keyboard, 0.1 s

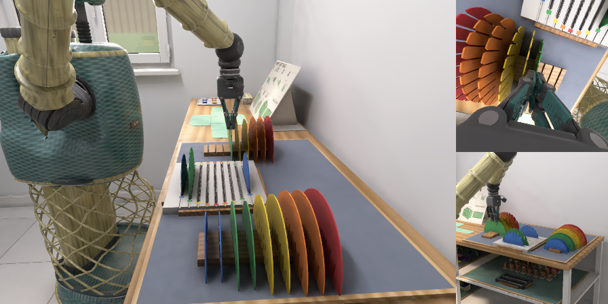R 6 250 864, 1 100 -1, -100 1 -6, 2. Camera 364, 0 38 93, 100 1 0

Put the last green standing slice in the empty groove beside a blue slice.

> a1 r14 x2
